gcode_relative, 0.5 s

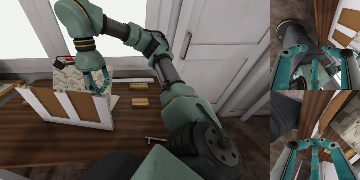R 397 -200 269, -10 4 -99, 55 -83 -9, 3, tips 0 -11 146, 6 3 146, -9 6 146. L 386 263 299, 0 -58 -82, 88 -38 27, 46, tips 0 31 146, 27 -15 146, -27 -16 146. Base. Head -48 38. Camera 82 -63 513, 52 -59 -62, -74 -67 0

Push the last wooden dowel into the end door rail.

T1 G91 G1 X-0.7 Y0.3 Z-1.5 A0.0 B0.0 C0.0 S6.5
T1 M100 (thumb) 0.0 -6.4 1.7
T1 M100 (index) 8.2 3.2 3.2
T1 M100 (middle) -9.7 6.4 4.3
T2 G91 G1 X0.0 Y0.0 Z0.0 A0.0 B0.0 C0.0 S45.8
